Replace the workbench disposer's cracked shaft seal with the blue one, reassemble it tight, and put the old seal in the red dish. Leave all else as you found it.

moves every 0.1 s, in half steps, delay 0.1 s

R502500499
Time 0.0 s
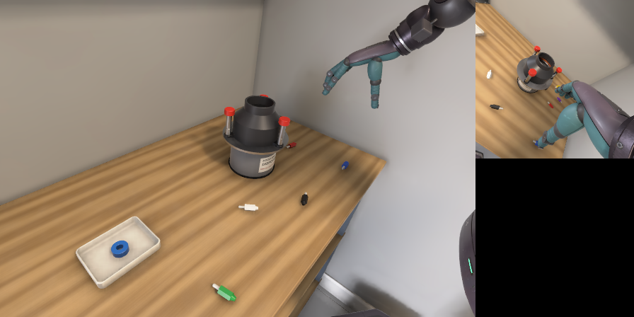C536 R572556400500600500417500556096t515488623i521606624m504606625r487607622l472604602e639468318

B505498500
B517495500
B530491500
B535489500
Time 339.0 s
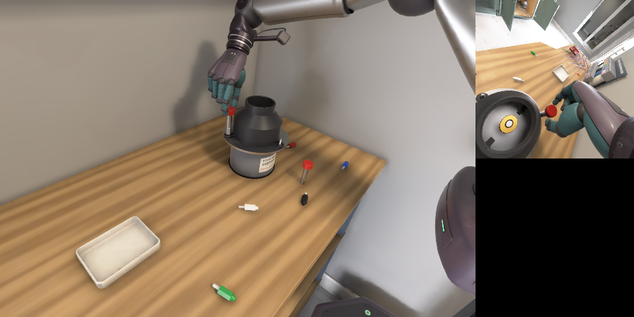C536 R500572405499600501468501405020t515522624i515571625m507543574r490540566l479539559e577498381

R505500497498452499500
hold
R506498498
hold
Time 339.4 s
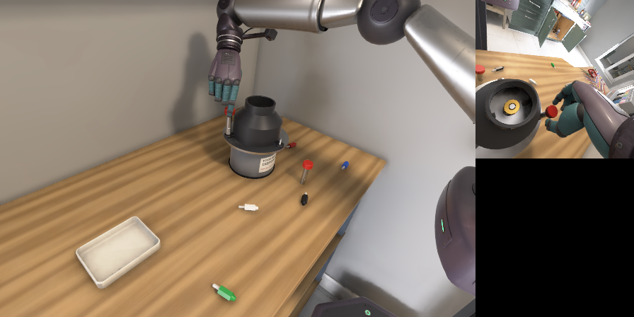C536 R500572405500600500497500400020t515522624i515571625m507543574r490540566l479539559e569510382

hold
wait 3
R502500499
hold
hold
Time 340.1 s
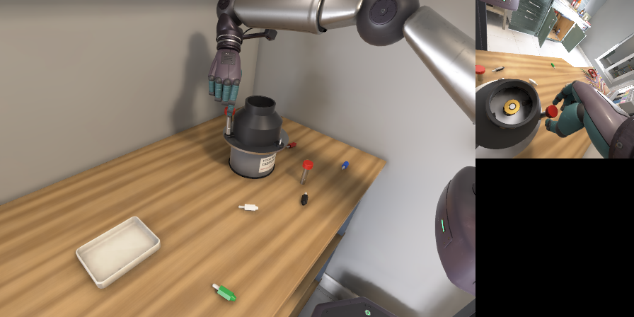C536 R500572405500600500497500400020t515522624i515571625m507543574r490540566l479539559e568511382

R503500497
hold
hold
Rt500509500i500491500
R502498499500502500500t500511500i500489500
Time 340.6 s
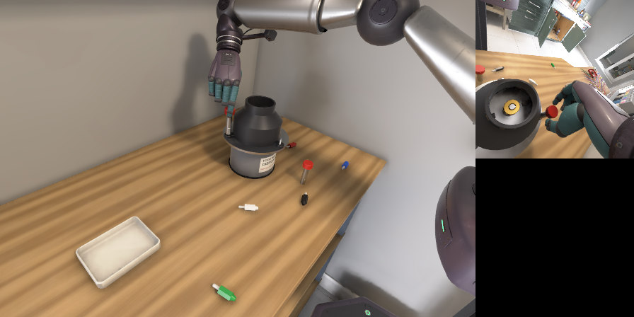C536 R500572405500600500497500400020t515522624i515571625m507543574r490540566l479539559e568511382

Rt500508500i500492500
R502498499500506500500t501503499i501497499m500500499r500500499
R502500499501514502500t502510497i502490496m500500497r500500497l500501498
R502500499501528502500t502516495i503485494l501500497e517466494
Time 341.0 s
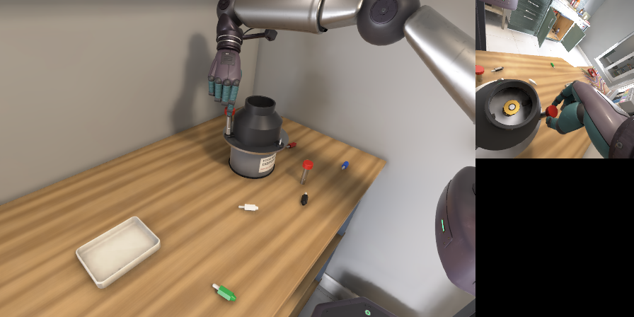C536 R500572405500600500496500400012t515527625i515566626m507543574r490540566l479539559e569511382

R502498499502564499500m500500497r500500497
R501498498500598500500t502516495i502484495m500500497r500500497l501501497
R503496497500624500500m500500497r500500497l500500498
R504496499501630502500t502517495m500500497r500500497l500500498
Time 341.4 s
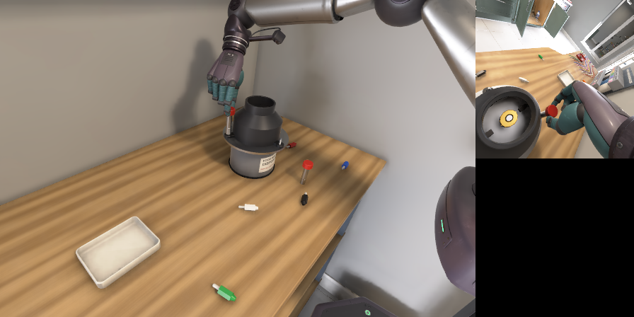C536 R500572405500600500463501407011t515528624i516565625m507543571r490540562l479539556e575499380

R504498499501632502500m500500497r500500497l500500498
R502498499501632502500
R502498499501634502500m500500497r500501497l500501498e517426398
R502498499502630499500
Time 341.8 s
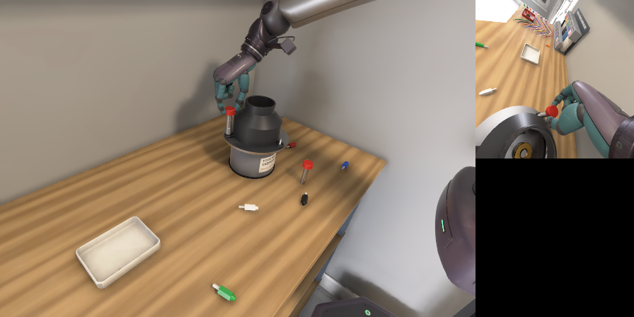C536 R500572405500600500407500463011t513528624i516565625m507543567r490540559l479540553e586481370

R504498499502618499500
R502498499502604499500t505516496m500501498r499501499l500501499
R502500499502594501500
R501500498502592499500
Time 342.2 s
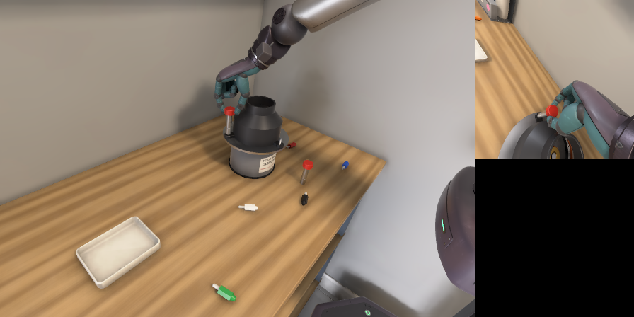C536 R500572405500600499407501537010t514529624i516565625m507544565r490541557l479540552e583473350

R501500498502590499500m500501499r500502499l500501499
R501498498501594498500e396586339
R499498498501604498500
R499496498503616497500
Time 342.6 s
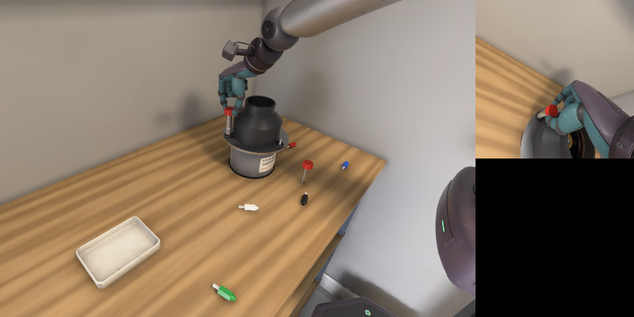C536 R501573405499600498442501582011t516529624i516565625m507545563r490543556l478542551e569480325

R499496496503626497500
R499496498503630497500
R499496498501632498500
R499498498501632498500
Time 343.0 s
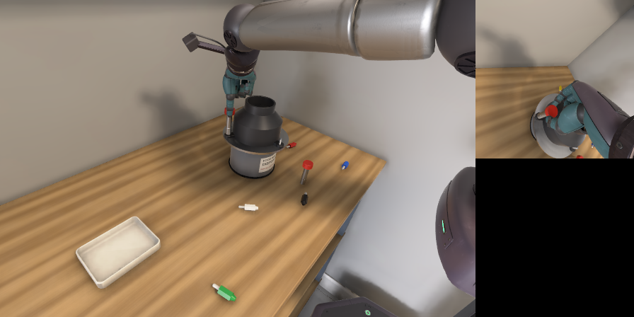C536 R500572405498600499513501599012t515528624i516565625m507545563r490543556l478542551e552505307

R499498498501632498500
R501498498499622496500
R503498497499582496500
hold
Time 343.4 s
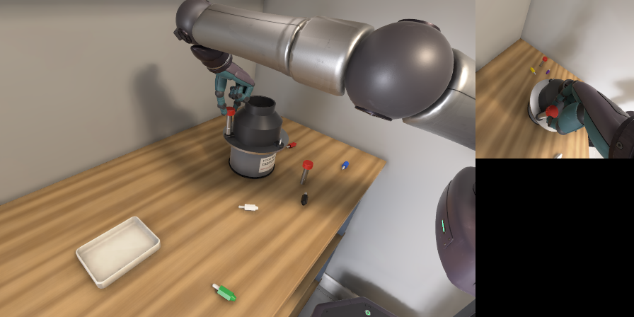C536 R500572405498600501581501559011t514529624i516565625m507545563r490543556l478542551e544520324

hold
R503498497498502499500
hold
hold
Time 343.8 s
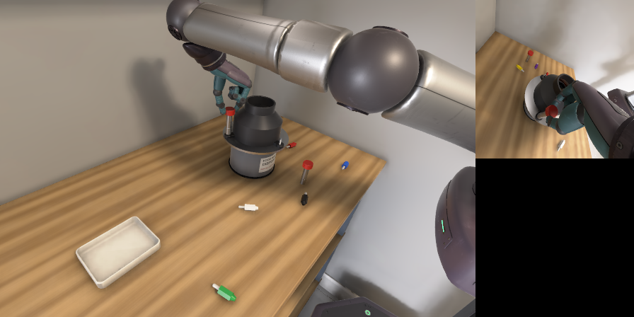C536 R500572405500600501590500544011t515529624i516565625m507545563r490543556l478542551e543522331

R501498498500494500500t502512497i501489497e497508495
R502498499500482500500t500503499i500497499
R502498499500448500500t500499500i500501500
R502498499500412500500t500496500i501503500
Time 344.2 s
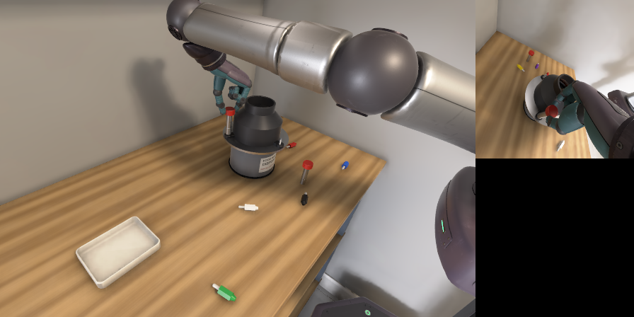C536 R500572405500600500588500547012t515529624i515566625m507545563r490543556l478542551e543523329

R503496497502388499500t500495500i501504500
R504496499502380499500e541432394
R504498501502378499500i500502500
R504500501502376499500t500498500i499500500m500499504r500499504l500499503
